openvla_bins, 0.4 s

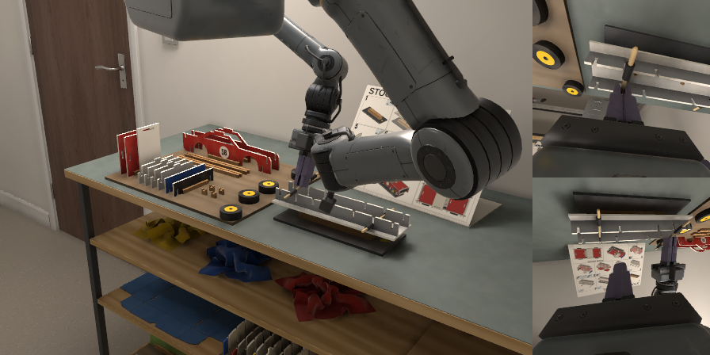R 182 1 1173, 28 24 93, -94 -12 32, 0. L 87 10 1372, -24 97 7, 79 23 -57, 5. Base. Camera 610, 0 -93 -37

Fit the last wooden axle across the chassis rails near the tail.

128 128 128 128 128 128 1 127 135 131 127 129 127 0 128 128 128
